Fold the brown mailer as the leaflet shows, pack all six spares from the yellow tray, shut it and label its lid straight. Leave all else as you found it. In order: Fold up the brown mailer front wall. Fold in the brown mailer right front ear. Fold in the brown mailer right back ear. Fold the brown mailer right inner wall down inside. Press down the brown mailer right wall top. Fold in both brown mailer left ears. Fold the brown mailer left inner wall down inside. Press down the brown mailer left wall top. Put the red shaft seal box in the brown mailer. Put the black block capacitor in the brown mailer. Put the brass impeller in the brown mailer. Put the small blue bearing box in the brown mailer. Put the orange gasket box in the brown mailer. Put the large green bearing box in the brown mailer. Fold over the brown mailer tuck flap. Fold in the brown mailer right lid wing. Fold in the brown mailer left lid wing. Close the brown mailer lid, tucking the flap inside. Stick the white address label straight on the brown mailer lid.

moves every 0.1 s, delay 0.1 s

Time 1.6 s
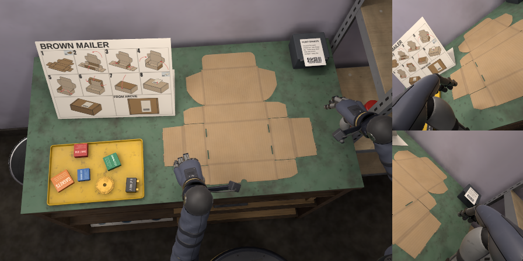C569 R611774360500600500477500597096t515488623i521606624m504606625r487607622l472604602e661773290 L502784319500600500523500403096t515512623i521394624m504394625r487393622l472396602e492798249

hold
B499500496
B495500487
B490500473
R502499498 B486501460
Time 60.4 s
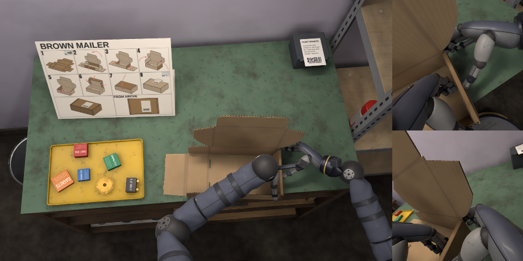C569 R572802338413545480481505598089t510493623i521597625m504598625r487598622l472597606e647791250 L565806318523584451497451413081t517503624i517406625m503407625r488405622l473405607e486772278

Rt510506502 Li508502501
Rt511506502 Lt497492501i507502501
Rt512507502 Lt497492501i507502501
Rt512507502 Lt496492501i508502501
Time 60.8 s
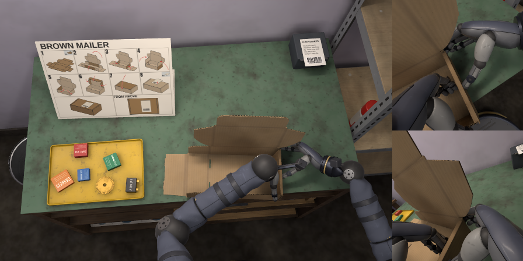C569 R572802338413545480480505598089t511494623i521597626m504598625r487598622l472597606e647791250 L565806318523584451496450413080t516502624i519406625m504407625r488405622l473405607e486772278

R496500500t513508502i500499500
Rt513508502 Li508503501
Rt513508502 L503502499t498492501
Rt513508501i500498500
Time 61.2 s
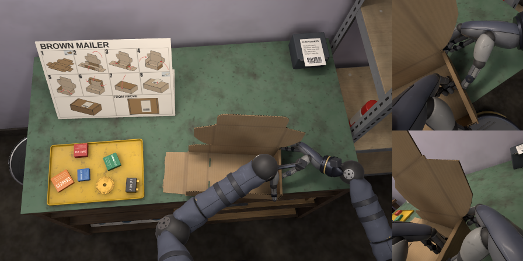C569 R572802338413545480480505598088t513495624i521598625m504598625r487598622l472597606e647791250 L566806318523584450496450414080t513501624i523405626m504407625r488405622l473405607e486772278

Lt500492501
R497500499502502501500t513508501 L503501498502501498500i503503500
R497501498505502501500i500497500e501503492 L503500497504500497500t501492501
R497502497507502500500 L502499497504499497500i503503500
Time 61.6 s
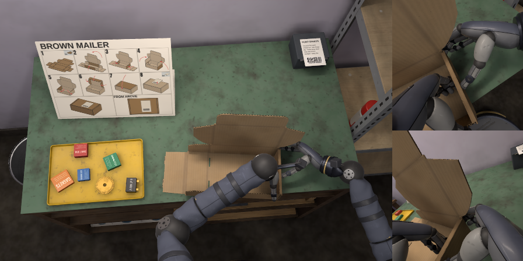C569 R572802338413545482481502598088t516495624i521598625m504598625r487598622l472597606e647791249 L566806318524584451496451413079t513501624i523406626m504407625r488405622l473405607e485772277

R496503496507502500500 L502499498504499497500t502492501i503503500
R496503497505503501500t506509501i499497501 L503499499503501497500t503493501
R495503498503503501500t504508501 L505499499502503498500i502503501
R494503498502504501500t501508501 L506499500501504498500t504494501
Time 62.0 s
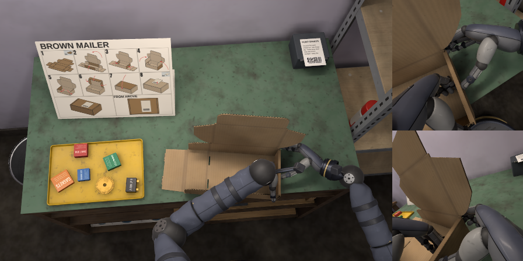C569 R572803338412546486482494598087t522496624i521599625m504598625r487598622l472597606e647792246 L565806317526585455496454411078t513499624i522406625m504407625r488405622l473405607e484773276

R493502498t500508502i500496501 L506499500501504498500
R492502498501503500500t498509502 Lt504494501
Rt498509502i501496501 Lt504494501i505502500
Rt498510502 Lt504494501
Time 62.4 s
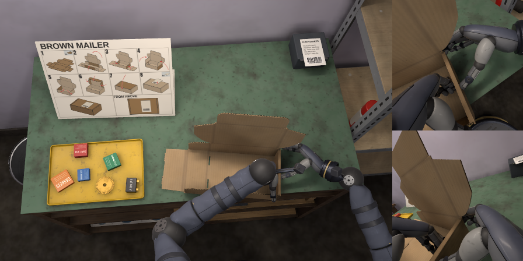C569 R572802338412546489484493598088t520495624i520597625m504598625r487598622l472597606e647793245 L565806317525586455493455411078t513499625i520407626m504407625r488405622l473405607e484773276

Rt497510502 Lt505494500i506502500
Rt496510501 L506499500500502499500t505498501i506498500m500496500r500497500l500498499
R494503498499502500500t496510501i502497501 L506500499499502500500i507498500
R495502498497503500500t497505501i501498501m500499500r500494500l500496502 L506501499498502502500t503499501i507497500
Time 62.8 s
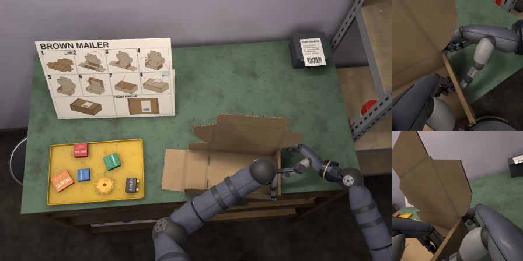C569 R572802338412546489484494599087t517496625i520598625m504598625r487598622l472597606e647793245 L565806317524586454493454411080t516500625i520407625m504404625r488404622l473404607e484773277

R495501499495503500500t499507501i501496501m500498500 L506502498497502503500t502499500
R496500499494502500500t500508501 L505503498496502503500i507496500
R497497501490498499500t502509501i500495500m500498500 L504503498497499501500t501499500
R499495503485495500500t503507501 L502502497500497500500t500500501e499500500
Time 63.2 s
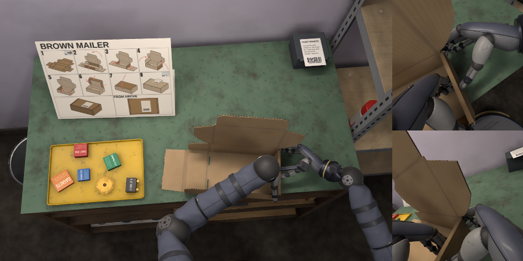C569 R572802337412545483484505599083t510498624i521597626m504596625r487593622l472594608e648791248 L566806317520585451496450413083t518501625i522404625m504403625r488403622l473404607e487771278

R498495503485498501500m500498500l500499500 L501502498500497499500i506497500
R497495500488503501500t505502500l500498501 L501502499500499499500t499500500
R496497498492507500500t505501500r501500500 Li503496500
R495498497497508500500t506500500i500499500 Lt498498500i499499500m500501500r499505500l500503501
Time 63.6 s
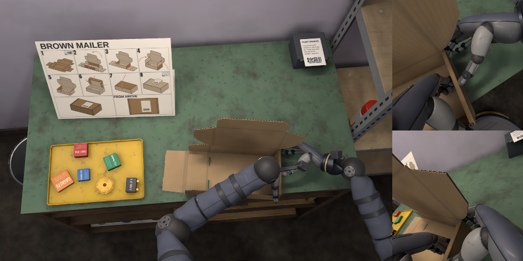C569 R572800338412541477484521596080t508500624i521594626m504595625r487594622l473591609e648789252 L566806317521585452499451413085t517504625i524405626m504403625r488403622l473404607e486771278

R494500497503507500500t508501501m500498500r500499500 Lt499494501i498502500m500502500
R494502497507505500500r499500500l500499500 L502502499500502499500t500492501i499503500m500503500
R495503498508503500500t508499501i500503500m500503500r499504500l500507497 L503501499t501493501r500502500l499499500
R495504498506502500500r500504500 L503501499500502500500t501495501
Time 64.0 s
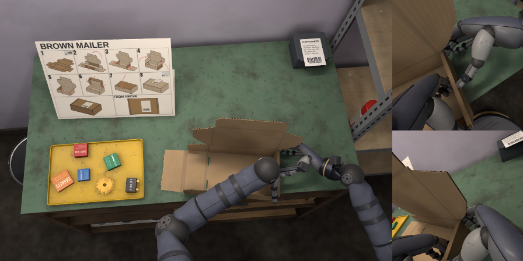C569 R572800338411543486492514599082t510497624i521594626m504594625r487595622l472592608e649790248 L566806317521585452498451413082t514503624i519405626m504405625r487408622l473410609e486771278

R494504498505502500500t505499501i500503500 Lt501497501i502501500m500499500
R494504498504502500500t506500501 Lt502498501
R494504498503502500500t506501501 Lt502498500i503500500
Rt507503501 Lt502498500
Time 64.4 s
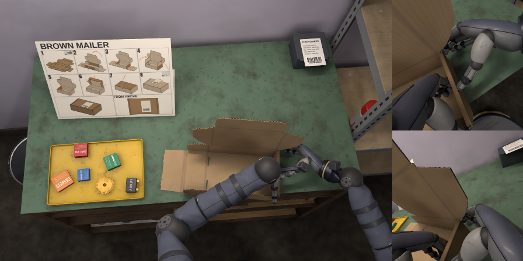C569 R571801338411544489492509599089t512493624i521597626m504597625r488598622l472598606e649791246 L566807317520585452497451413084t513505624i518406625m504405625r487409622l473408608e486771278

R495502499t507504501 L503501500t502499500i503499500
Rt507505501 L503501500
R495502499500501500500t508506502 L503501499500500499500
R497502500500497500500 L500500499500495499500
R499501501500493499500t508507502 L497500499501490499500
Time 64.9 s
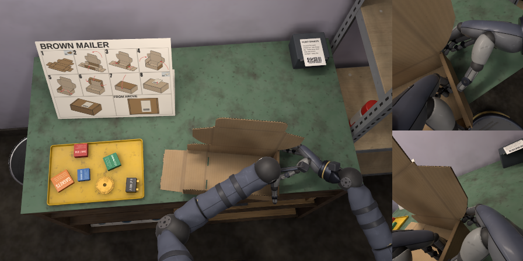C569 R571801337411544486489509599088t514495624i521597626m504597625r488598622l472598606e649791247 L566807317522585452500451413085t514505624i518406625m504405625r487409622l473408608e486772278

R500500502500494499500t507505501 L496498498506488499500
R501500502501497500500t505502500i500502500m500502500r500502500l500501499 L495495496512490499500t500498500i501499500m500499500r500494500l500494498
R501500500502498500500t502500500 L496489498524493500500t500499500i501498500m500498500
R501501498503499500500t497496500i500502500m500503500r500503500l500502499 L498484501535496502500
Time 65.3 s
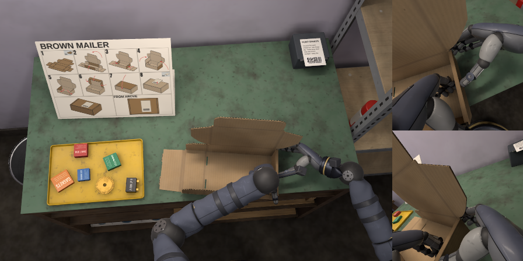C569 R571801338413545481482507598085t521499625i521599626m504599625r488599622l472598605e649790250 L564804317528592474513470406084t515503624i521404625m504404625r487404622l473405607e481774275

Rt495495499 L501483500538499504500i500499500
R501501499501500500500t495496499m500501500 L503485498534502505500e492500497
L502491498521502503500e495498500
R500500500 L501497500508500501500
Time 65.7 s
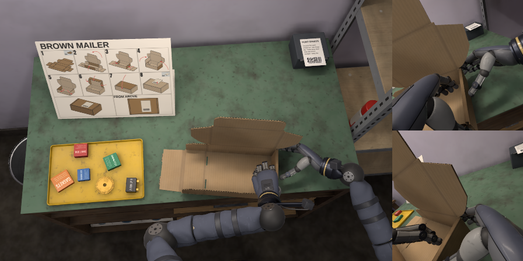C569 R572802337413545481482505598091t516494624i521600626m504600625r488601622l472600604e649790249 L564799318523596517512514402085t515503624i521403625m504403625r487403622l473404607e478775273

hold
hold
R500500501 L500498498505506504500
R499500502 L501496497510511507500
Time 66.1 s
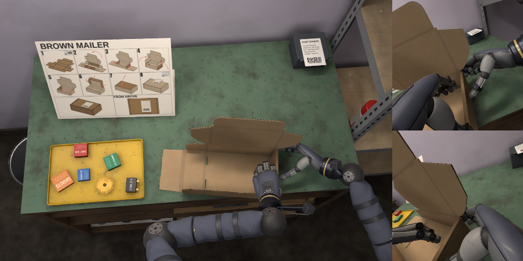C569 R572802337413545481482505598092t515494624i521600626m504600625r488601622l472600604e649790249 L564798318522595522509520403085t515503624i521403625m504403625r487403622l473404607e477774273

R499500502500501500500 L503497499506511509500
L504500501499510509500
L504502502493507506500
R500500500501500500500 L502503503491502503500
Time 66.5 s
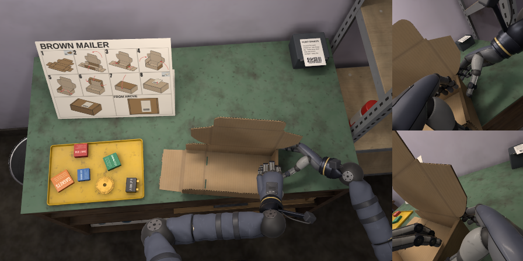C569 R571802338413545482483505598092t515494624i521600626m504600625r488601622l472600604e648790249 L566798318514597520493521403085t515503624i521403625m504403625r487403622l473404607e477771276

L501504502490500501500
R500500500501500500500 L500505502489500501500
R500501500501500500500 L499508503488500502500
L499511504488500503500
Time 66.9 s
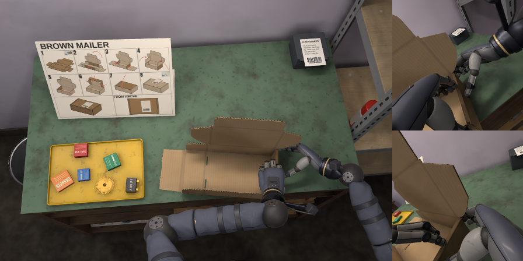C569 R571801337413546483482503598092t515494624i521600626m504600625r488601622l472600604e648790249 L566797318513599508492509401086t515503624i520401625m504403625r487403622l473404607e479769278

L499513503i501503501e503497503
R501502503 L499513502497499501500
R501502504501500500500 L497508498511499499500
R500502504502500500500 L497502495523498498500
